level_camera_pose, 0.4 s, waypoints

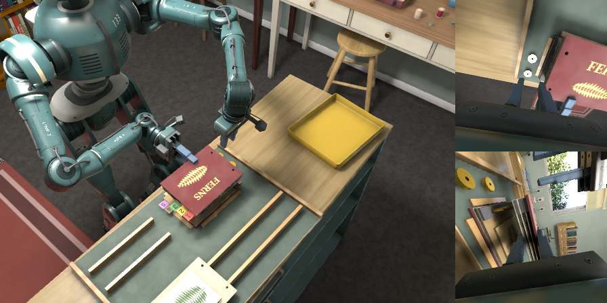R -105 988 789, 75 12 -64, 10 -99 -8, 25. L -1 948 845, -14 98 11, -64 0 -76, 29. Base. Camera 1085, 0 76 65, 100 0 0
R474747447575512436510401492025 L500737461486598511436500424029 B500500500

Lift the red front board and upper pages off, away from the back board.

R474747447575512435509401492023
